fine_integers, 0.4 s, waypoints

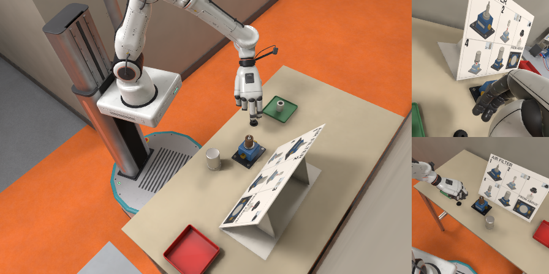R 576 81 89, 4 -1 -100, 37 -93 2, 44, tips 22 34 177, 33 99 178, 8 99 178, -14 58 86, -31 56 78. Base. Camera 809 -790 1103, -29 53 -80, 92 38 -9
57647,8076,8920,30712,5857,515,4387,2173,3419,17676,3339,9923,17812,849,9948,17809,-1385,5815,8644,-3109,5638,7841,0,0,0

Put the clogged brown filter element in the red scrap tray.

58120,4956,15955,30490,2640,3345,4591,2184,3269,17673,3333,10005,17810,846,10054,17827,-1385,5815,8944,-3009,5438,8241,-6,3,0
